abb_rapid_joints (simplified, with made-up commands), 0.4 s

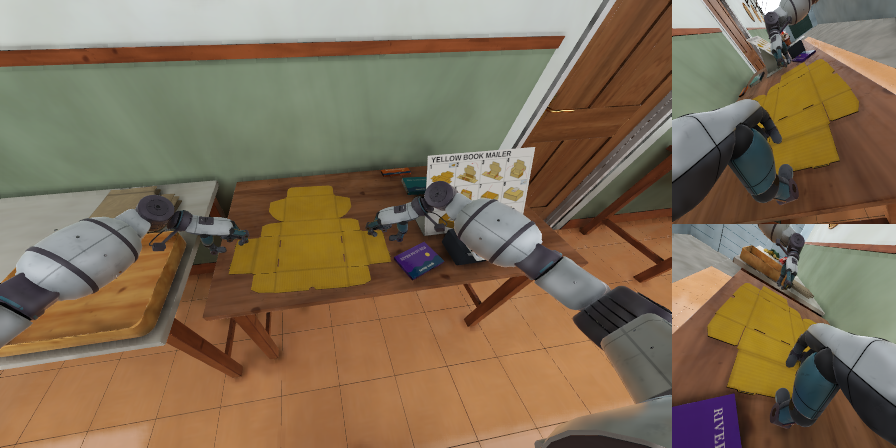R joints 51 50 -37 91 93 -61 -57, 684 -262 817, 5 15 -99, 32 94 15, 25, tips 24 27 133, 25 90 135, 8 54 93. L joints 67 53 -57 83 108 -59 -69, 715 275 821, 4 -15 -99, -20 97 -15, 26, tips 25 -26 133, 25 -90 135, 8 -54 92. Torso joints 494. Base. Head -9 47. Camera 186 -12 1460, 67 -10 -73, -15 -99 0
T_ROB_R: MoveAbsJ [51.3,49.9,-37.4,91.4,93.1,-61.2,-56.8], v10, fine, tool0;
T_ROB_R: g_MoveTo 25.4;
T_ROB_R: Set_thumb [24.1,26.5,133.1];
T_ROB_R: Set_index [25.1,90.4,135.4];
T_ROB_R: Set_middle [8.4,54.2,92.8];
T_ROB_L: MoveAbsJ [67.1,52.6,-57.5,82.6,108.0,-59.0,-69.2], v10, fine, tool0;
T_ROB_L: g_MoveTo 25.7;
T_ROB_L: Set_thumb [24.5,-26.2,133.4];
T_ROB_L: Set_index [24.7,-90.3,134.9];
T_ROB_L: Set_middle [8.5,-54.2,92.4];
Set_torso [493.8];
Set_base [0.0,0.0,0.0];
Set_head [-8.6,47.1];

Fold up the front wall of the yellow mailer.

T_ROB_R: MoveAbsJ [50.8,49.2,-37.6,90.2,92.9,-60.8,-57.9], v20, fine, tool0;
T_ROB_R: g_MoveTo 25.7;
T_ROB_R: Set_thumb [24.1,26.3,133.1];
T_ROB_R: Set_index [25.1,90.6,135.4];
T_ROB_R: Set_middle [8.4,54.2,93.4];
T_ROB_L: MoveAbsJ [66.3,51.8,-57.4,81.5,107.9,-58.7,-70.2], v20, fine, tool0;
T_ROB_L: g_MoveTo 25.9;
T_ROB_L: Set_thumb [24.4,-26.4,133.2];
T_ROB_L: Set_index [24.9,-90.9,135.0];
T_ROB_L: Set_middle [8.9,-54.3,92.8];
